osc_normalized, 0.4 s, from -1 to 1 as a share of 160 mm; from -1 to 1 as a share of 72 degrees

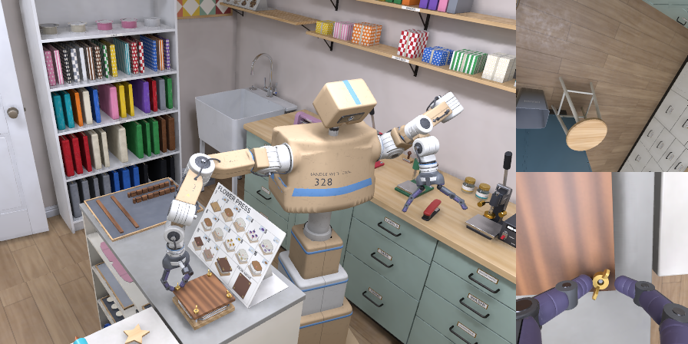R 262 -681 940, 0 0 -100, 18 -98 0, 20, tips 0 -17 144, 0 20 146. L 420 205 1192, 41 7 -91, 68 63 36, 126, tips 0 101 127, 0 -100 130. Base. Camera 1432 -863 2031, -82 32 -48, 34 94 5

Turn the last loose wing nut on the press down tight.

[0.000, 0.000, 0.000, 0.000, 0.000, 0.000, 0.35, 0.000, 0.007, 0.001, 0.000, 0.000, 0.000, 0.000, 0.000, 0.000, 0.000, 0.000, 0.000, -1.00, 0.000, 0.000, 0.000, 0.000, 0.000, 0.000, 0.000, 0.000, 0.000]
